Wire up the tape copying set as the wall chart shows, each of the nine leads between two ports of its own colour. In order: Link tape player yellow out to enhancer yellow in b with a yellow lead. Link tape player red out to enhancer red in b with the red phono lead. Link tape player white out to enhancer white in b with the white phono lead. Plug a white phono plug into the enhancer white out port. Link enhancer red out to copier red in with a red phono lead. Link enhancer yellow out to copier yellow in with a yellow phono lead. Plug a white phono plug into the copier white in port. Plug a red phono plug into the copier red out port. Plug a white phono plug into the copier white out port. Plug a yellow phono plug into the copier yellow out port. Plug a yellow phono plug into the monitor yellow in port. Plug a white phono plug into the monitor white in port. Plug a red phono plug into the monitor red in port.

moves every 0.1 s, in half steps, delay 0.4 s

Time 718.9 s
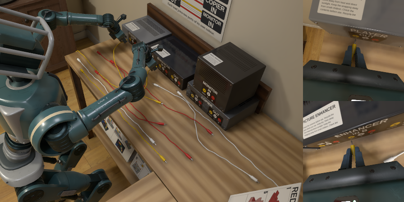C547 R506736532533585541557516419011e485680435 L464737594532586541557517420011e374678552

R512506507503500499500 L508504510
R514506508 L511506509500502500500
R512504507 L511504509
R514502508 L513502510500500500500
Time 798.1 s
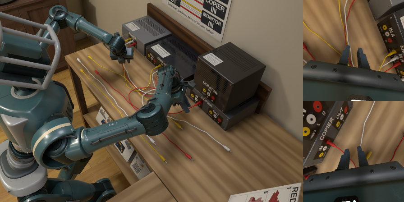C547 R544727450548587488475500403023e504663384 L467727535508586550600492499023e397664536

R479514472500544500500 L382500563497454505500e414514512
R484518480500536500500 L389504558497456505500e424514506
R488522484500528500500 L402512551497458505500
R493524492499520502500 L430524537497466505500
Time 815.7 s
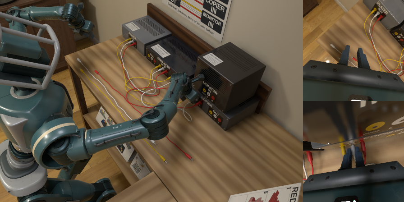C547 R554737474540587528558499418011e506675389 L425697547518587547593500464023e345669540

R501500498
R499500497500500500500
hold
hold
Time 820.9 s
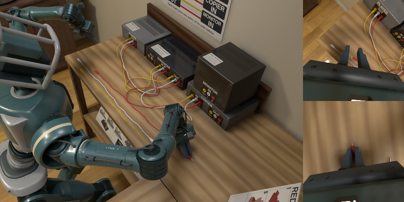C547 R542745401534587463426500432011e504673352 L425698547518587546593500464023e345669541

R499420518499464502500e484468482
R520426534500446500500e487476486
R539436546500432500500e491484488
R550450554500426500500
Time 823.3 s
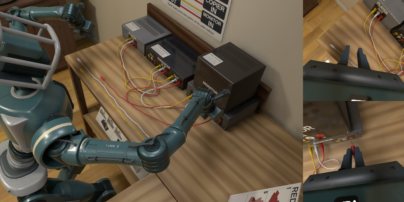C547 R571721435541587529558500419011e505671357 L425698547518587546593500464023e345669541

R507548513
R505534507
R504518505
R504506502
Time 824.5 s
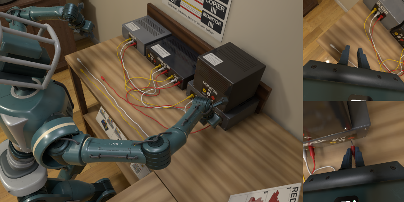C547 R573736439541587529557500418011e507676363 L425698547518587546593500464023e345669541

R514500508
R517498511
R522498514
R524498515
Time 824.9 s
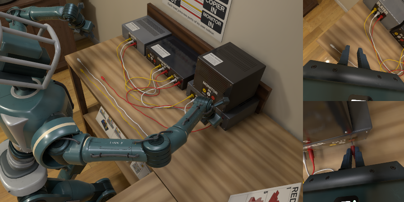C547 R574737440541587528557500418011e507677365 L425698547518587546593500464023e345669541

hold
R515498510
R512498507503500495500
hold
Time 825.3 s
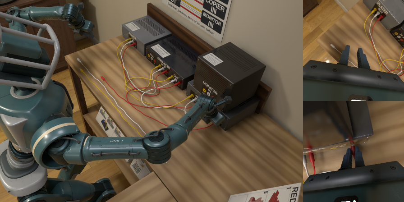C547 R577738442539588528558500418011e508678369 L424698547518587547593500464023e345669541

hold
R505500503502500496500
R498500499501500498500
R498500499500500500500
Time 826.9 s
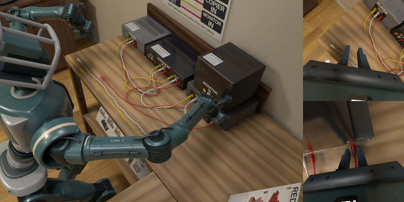C547 R577737442539588528558500418020e508679369 L425698547518587546593500464023e345669541

R410470469500552500500e483452459
R391486466500564500503
R381494463499570502500
R378496461499574502500
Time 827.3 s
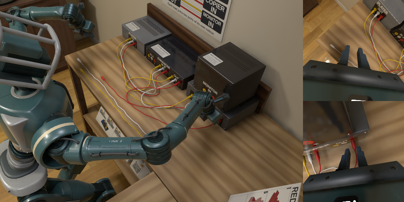C547 R573732440542588525552500414020e507674365 L425698547518587546593501464023e345669541

R376498460499574502500e493472512
R373498461500574500500e494470524
R372498460497574501500e495474529
R375500462497574501500e499482531
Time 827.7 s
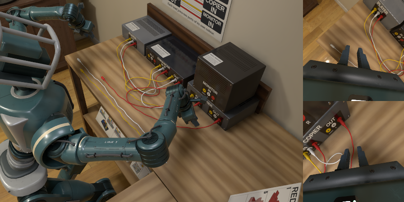C547 R549728432549587502504500400023e504666359 L425698547518587546593500464023e345669541

R384506467499570502500e502492535
R406516472499560502500e503498531
R437530482496544503500e505504528
R465534490498528504500
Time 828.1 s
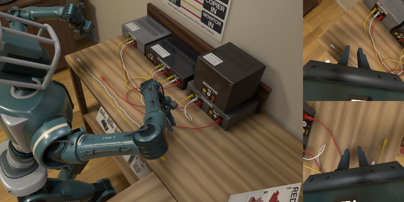C547 R523727423544587477453501412023e503660362 L425698547518587546593500464023e345669541

R486528497499514502500
R496516500
hold
hold
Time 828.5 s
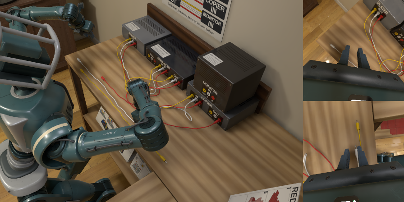C547 R507730418534587463425501434023e503659368 L425698547518587546593500464023e345669541

hold
R506502494500500500496
R512504486500500500486
R521508477
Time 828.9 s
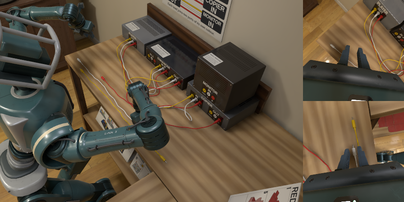C547 R505734418531587460421500439023e504661370 L425698547518587546593500464023e345669541

R527512471500500500490
R527520471
R521526477
R511532488
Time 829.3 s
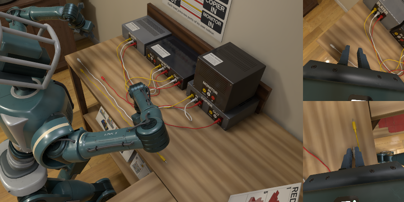C547 R506734416531587460421500439010e504662368 L425698547518587546593500464023e345669541

R505534496
R500528500
R500518500500500500521
hold
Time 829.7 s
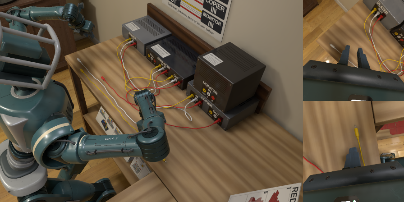C547 R511739411530587460421500439000e504665362 L425698547518587546593500464023e345669541

hold
hold
hold
hold
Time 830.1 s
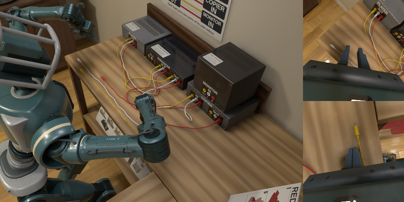C547 R512744410530587460421500439005e505667363 L425698547518587546593500464023e345669541

R498500504
R490500515
R479500525
R478500529e502492535
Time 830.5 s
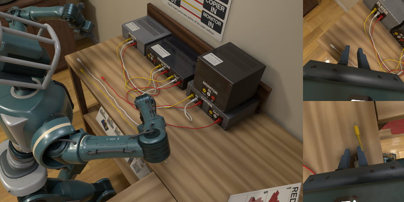C547 R512744410530587460421500439021e505667363 L425698547518587546593500464023e345669541

R479500525
R483500523
R484502521
R487504516
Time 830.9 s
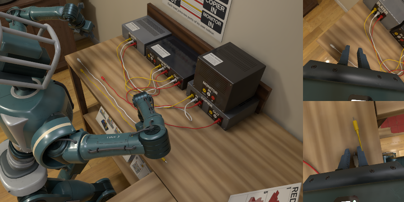C547 R509744414530587460421500439021e505667366 L425698547518587546593500464023e345669541

R492506511
hold
hold
R499504502502498501479
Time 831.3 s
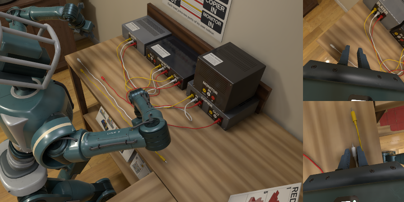C547 R505744419530587460421500439021e506667373 L425698547518587546593500464023e345669541

hold
hold
hold
hold
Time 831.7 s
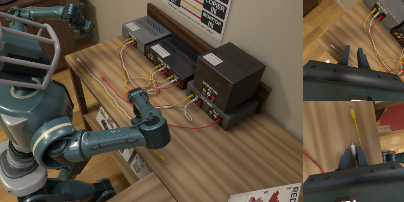C547 R505745419531586460421500439021e506667374 L425698547518587546593500464023e345669540

hold
R497492501
R491480500
R484458496500496500500
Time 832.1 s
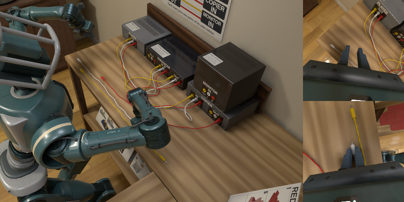C547 R504745420531587461421500438011e506667374 L425698547518587546593500464023e345669541

R481440497500492500500
R495430502500484500500 L500500500
R516428509499472502500e485462478
R550438518498456499500
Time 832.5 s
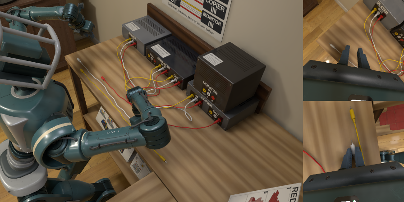C547 R503742420531587461421500438011e505666374 L425698547518587546593500464023e345669541

R581450526500442500500
R605464532500432500500
R614474537501428498500e498510458
R616488538501426498500e499516463
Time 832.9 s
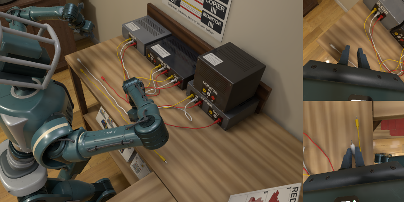C547 R504727421536587466432500426011e503659369 L425698547518587546593500464023e345669541

R616500538501426498500e502524467
R616516538501428498500e506532476
R614524537502428496500e509538487
R608532536502432496500e511538497
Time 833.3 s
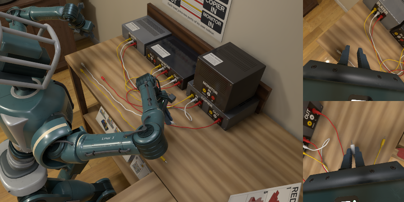C547 R526720428548587487475500403011e502659361 L425698547518587546593500464023e345669541

R597538535501440498500e512536511
R579540531501454498500e514536524
R560542528501468498500e513532530
R540540522501482498500e510524528
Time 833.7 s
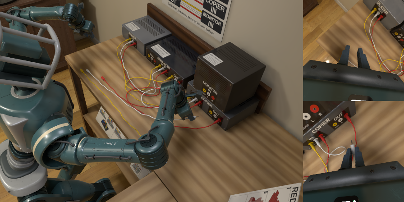C547 R550723436548587513527500404011e503665356 L425698547518587546593500464023e345669541

R526534519500490500500
R516524513500494500500
R510514507
R504508502
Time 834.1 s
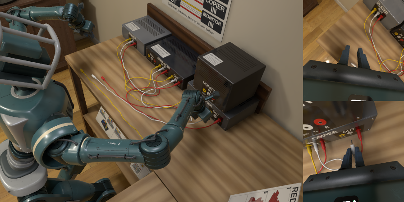C547 R565732442542587527554500416011e506672361 L425698547518587546593500464023e345669541

hold
R499500502
hold
hold
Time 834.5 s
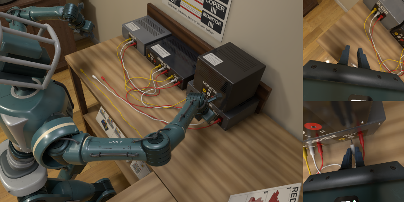C547 R568736444541587528557499418011e507675365 L425698547518587546593500464023e345669541

R505504503502498501500
R511506506503498499500
R512508507
R514506508
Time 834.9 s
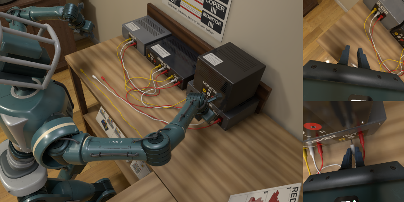C547 R568736444541587528557500418011e507675365 L425698547518587546593500464023e345669541

R515502510
R517498511
R520498513
R522498514
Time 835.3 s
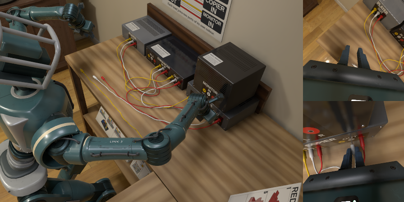C547 R570737446541586530558500418011e507676366 L425698547518587546593500464023e345669541

R520498513
hold
hold
R505500503501500498500
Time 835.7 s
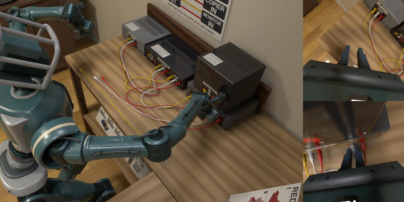C547 R572738447540587529558500419011e508678370 L425698547518587547593500464023e345669541

R499500497
R498500499502500501500
R498500499
hold
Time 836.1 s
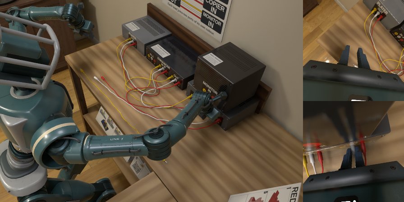C547 R573737448540587528558500419011e508678371 L425698547518587547593500464023e345669541

hold
R498500499500500500510
R498500499500500500509
hold
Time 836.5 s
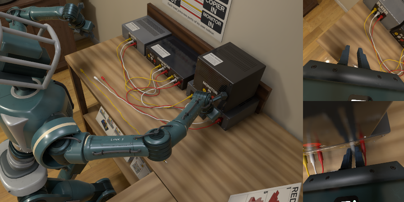C547 R573737448539587529558501419011e508678371 L425698547518587546593500464023e345669541

hold
R498496499
R496486495500502500500
R484474487500508500500
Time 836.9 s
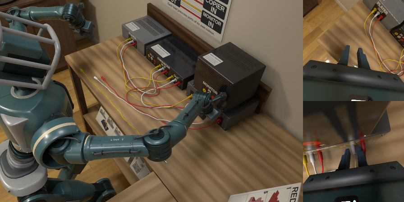C547 R573737448539587529558501419020e508678370 L425698547518587546593500464023e345669541

R469462474500518500500e492464468
R449460456500534500500
R429470439500550500500
R414484424499562502503
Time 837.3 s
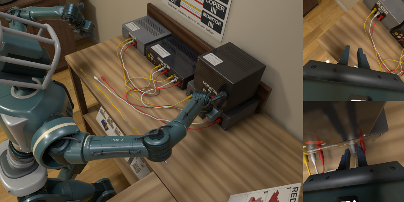C547 R572736447540587529558501418020e508677370 L425698547518587546593500464023e345669541

R407494415497568501500e482474449
R402498413497570501500e483478456
R400498412499572502500e484486462
R401498410499572502500e486492467
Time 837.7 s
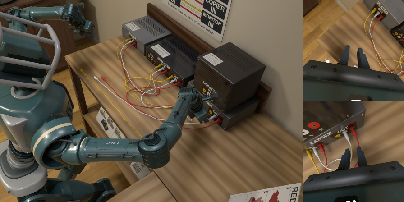C547 R560728436547587517532501405020e505670360 L425698547518587546593500464023e345669541

R399498409497574501500e488494468
R405502412496572503500e489498474
R410508419496566503500e491502475
R426518435496556503500e496508486
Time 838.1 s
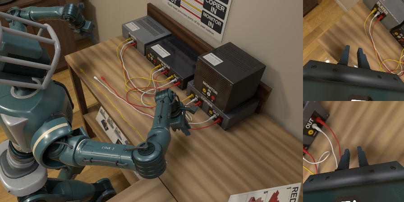C547 R540727418549587492482501402023e501666350 L425698547518587546593500464023e345669541

R450530457499542502500e500510496
R474534477499528502500e504512500
R490526490499514502500
R496514498
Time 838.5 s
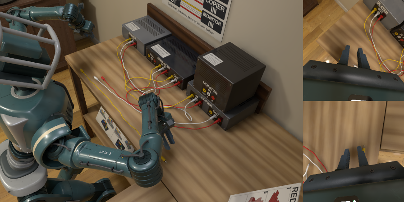C547 R520728400539587469438500422023e499665343 L425698547518587546593500464023e345669541

hold
hold
hold
R502514505
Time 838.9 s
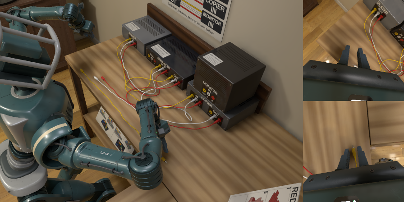C547 R515734396533587463425500434023e499668343 L425698547518587546593500464023e345669541

R501528510
R501542510
R502546505
R501538503
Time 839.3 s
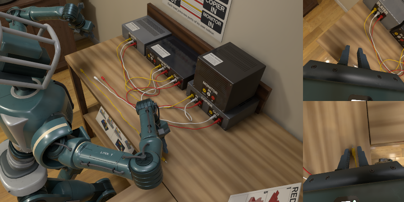C547 R515734396533587463425500434023e499668343 L425698547518587546593500464023e345669541

R500526500
R500512500
hold
hold
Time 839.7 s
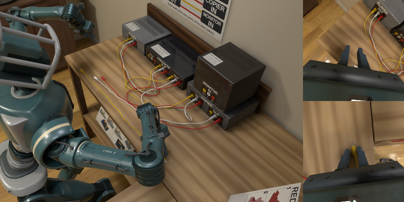C547 R516742398533587462425499434023e501670346 L425698547518587546593500464023e345669541

R500504500500500500478
hold
hold
hold
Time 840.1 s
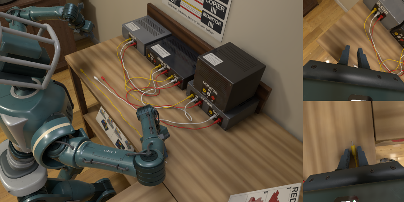C547 R516744398533587462425500434023e502671347 L425698547518587546593500464023e345669541

hold
hold
R498494499
R494480499
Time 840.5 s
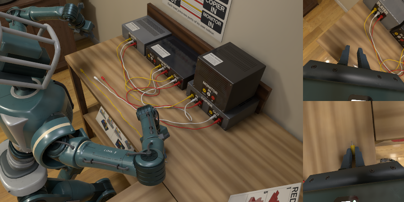C547 R516744398533586462425500434011e502671347 L425698547518587546593500464023e345669541

R485458499500496500500e490476493
R479442500500494500500e488472489
R486432508500486500500e488472489
R505430521500474500500
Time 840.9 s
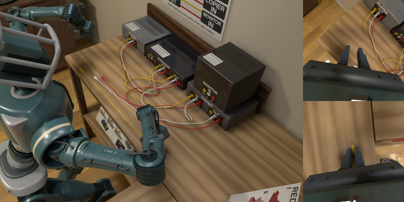C547 R515744398533587462425500434011e502671347 L425698547518587546593500464023e345669541

R534436546500458500500
R560446566498444499500
R579462581498434499500
R589474587501430498500e505492521
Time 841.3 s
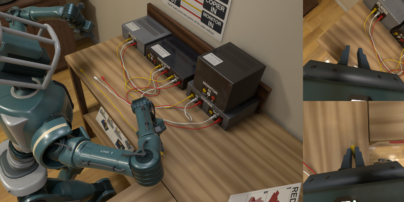C547 R513731399536587466431500428011e500667345 L425698547518587546593500464023e345669541

R593488589503428499500e506498522
R593500589501428498500e512510525
R593514589501428498500e516518529
R591524588501430498500e517520536
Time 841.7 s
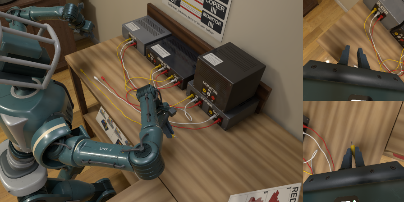C547 R525721413547587482466499406011e500663347 L425698547518587546593500464023e345669541

R585532582504436497500e517526539
R576538573503444499500e517532544
R564540558501456498500
R550540543501470498500
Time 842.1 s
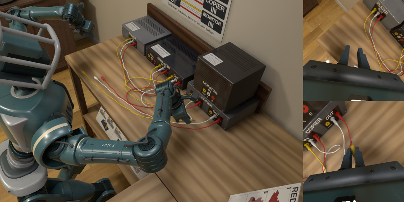C547 R545722432549587507517499401011e502664353 L425698547518587547593500464023e345669541

R536538531501482498500
R525534521501490498500
R517526511
R511514506502498501500
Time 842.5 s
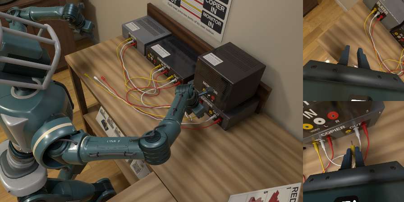C547 R558729445543587524549499413011e506670363 L425698547518587546593500464023e345669541

R504506502
hold
R500500500
hold
